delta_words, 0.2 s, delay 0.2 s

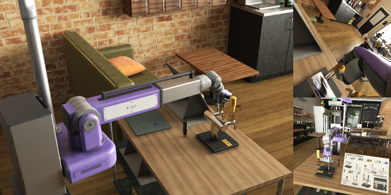R 365 920 1649, 0 100 -1, 68 1 73, 22, tips 14 29 122, 24 66 123, 5 65 122, -8 28 65, -17 31 57. Base. Camera 1886, -2 46 89, 100 4 0

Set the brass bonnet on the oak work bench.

R up 3 ccw 47 close 15t502518493i498486497m500492497r500500497l500500500 B500500500
